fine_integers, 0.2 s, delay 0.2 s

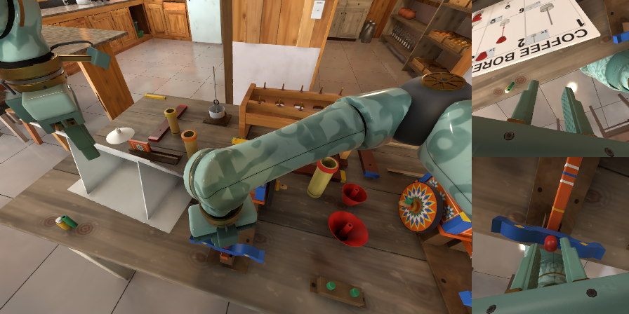R 330 22 139, 1 -1 -100, 25 -97 1, 28. L 429 273 313, 0 0 -100, -79 -61 0, 32. Base. Head 0 45. Camera 166 0 549, 71 0 -71, 0 -100 0
32984,2249,13919,31091,3970,80,2771,42924,27295,31345,-28164,13826,-9,3229,0,0,0,8,7860

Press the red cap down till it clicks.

33054,2200,14344,31086,3957,61,0,42915,27277,31339,-28164,13827,-8,3229,0,2,0,2,7860
